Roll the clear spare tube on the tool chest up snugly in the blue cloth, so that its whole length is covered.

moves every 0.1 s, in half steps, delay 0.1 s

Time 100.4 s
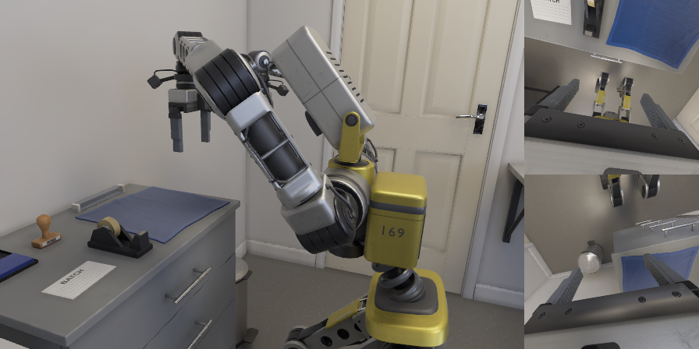C516 R497552532500600500464500407110e560515563 L460546464500600500536500593110e486506399

hold
R500496500 L500496500
R500482500e500482500 L500482500e500482500
R500466500e500464500 L500466500e500464500
R500454500e500456500 L500454500e500456500
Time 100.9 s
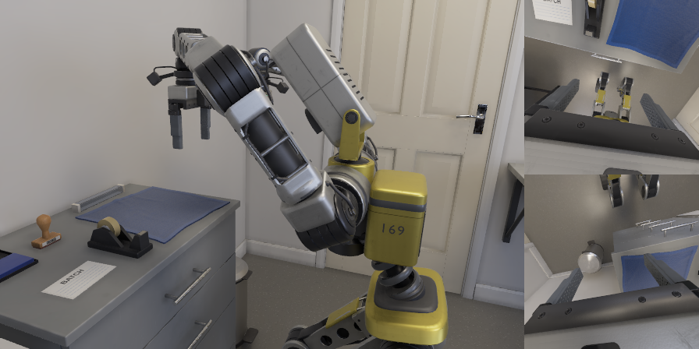C516 R497549532500600500464500407110e560514563 L460543464500600500536500593110e487505399

R500448500e499456498 L500448500e502456504
R500452500e499456498 L500450500e501458502
R500458500e500458500 L500458500e500460500
R500462500e500460500 L500462500e500460500
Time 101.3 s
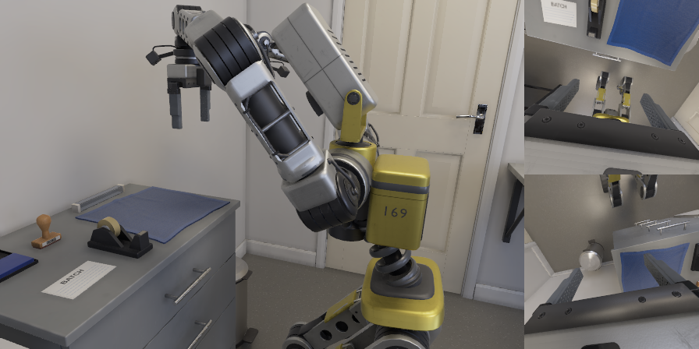C516 R497539532500600500464500407110e560504562 L460532464500600500536500593110e487495400

R500462500e500460500 L500462500e500460500
R500468500e501462502 L500468500e499460498
R500484500e502474504 L500484500e498472496
hold
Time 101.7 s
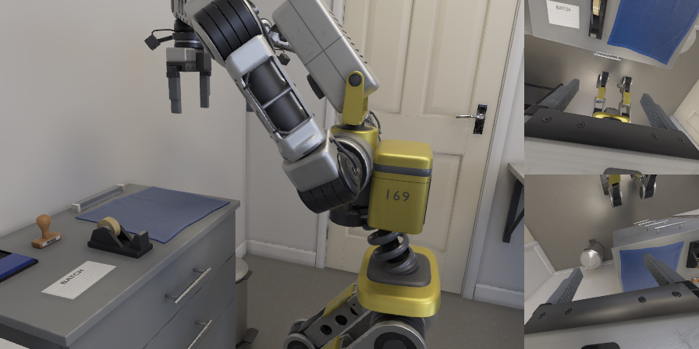C516 R497531532500600500464500407110e560495563 L460524464500600500536500593110e487487399

hold
hold
hold
hold
B500500496
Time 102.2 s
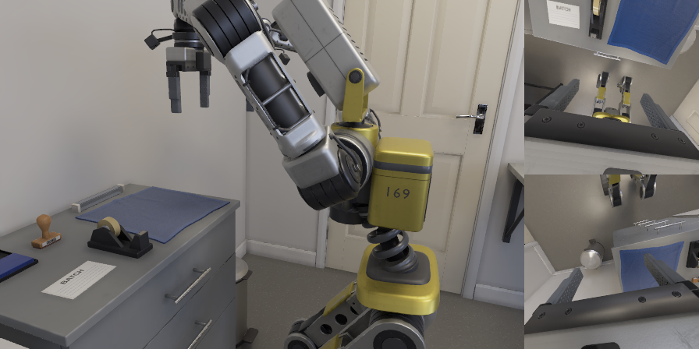C516 R497531532500600500464500407110e560494563 L460525464500600500536500593110e486485399

B500500487
B500500474
L501500502 B500500462
R501500502 B500500452
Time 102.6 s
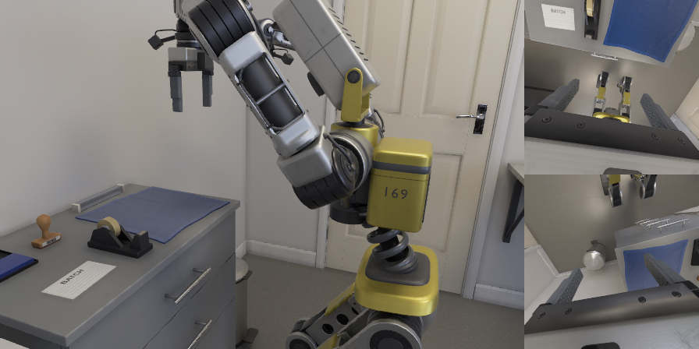C516 R501531535500600500459500409110e564494563 L461524470500600500541500591110e484485402

L501500502 B500500443
R503500501 B500500435
B500500429
B500500425
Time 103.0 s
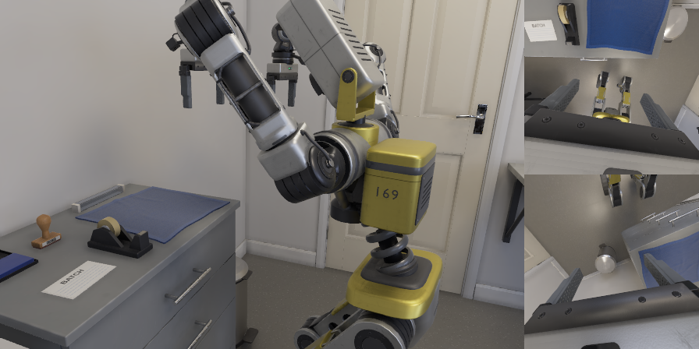C516 R518531545500600500443500418110e583494561 L465525488500600500557500582110e477485416

B500500424
B500500425
B500500427
B500500431
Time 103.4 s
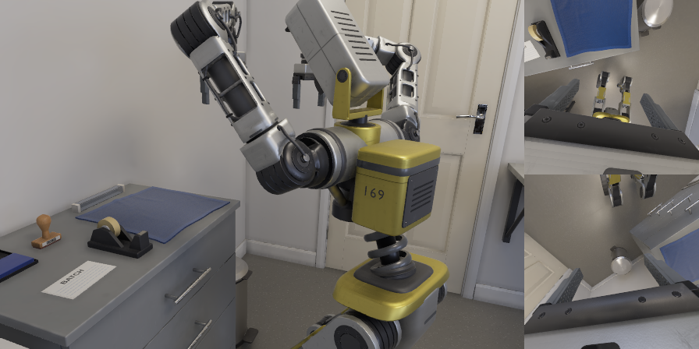C516 R540531552500600500426500433110e607494553 L476525509500600500574500567110e470485436

B500500438
B500500446
B500500455
B500500466
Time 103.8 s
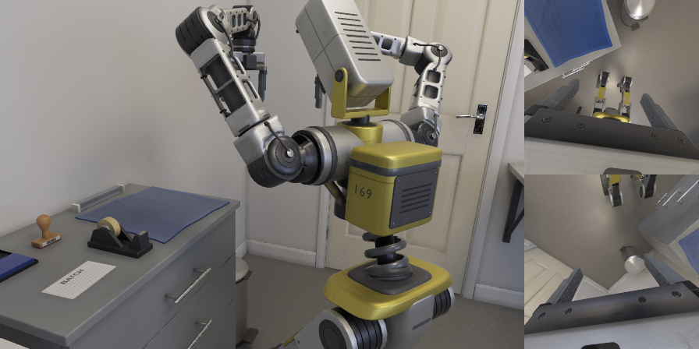C516 R558531555500600500415500448110e625494542 L488525524500600500585500552110e469485454

R498498501 B500500478
B500500490
R497500499 L497500499 B506500498
B519500501
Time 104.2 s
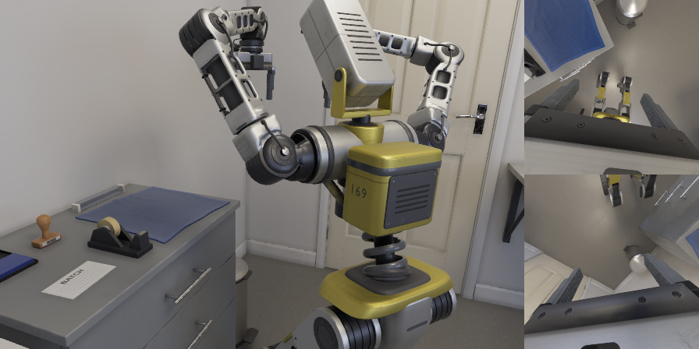C516 R564531555500600500412500453110e631494537 L492524528500600500588500547110e469485461

B535500501
B547500500
B554500500
L500500500 B555500500
